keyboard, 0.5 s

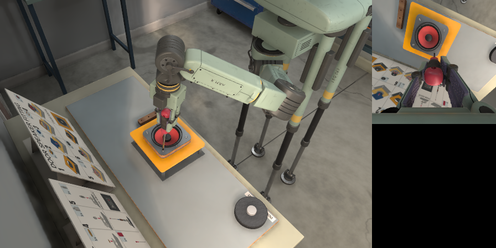R -57 680 607, -9 99 5, 85 10 -51, 28. Base. Camera 921, 0 75 66, 100 0 0

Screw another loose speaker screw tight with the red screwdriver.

> k3 e26 x9
